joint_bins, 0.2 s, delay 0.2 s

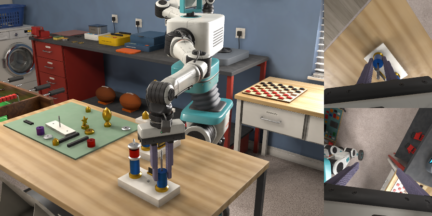R joints 105 6 68 127 65 97 43, 138 -507 1093, 0 0 -100, 0 -100 0, 128. L joints 95 130 -92 45 -93 89 -133, -124 791 938, 0 0 -100, 75 66 0, 30. Torso joints 397. Base. Camera -508 1646 1506, 38 -85 -35, -92 -40 -1

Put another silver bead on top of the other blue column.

128 128 128 128 128 128 128 255 125 128 131 129 129 130 128 89 128 128 128 128
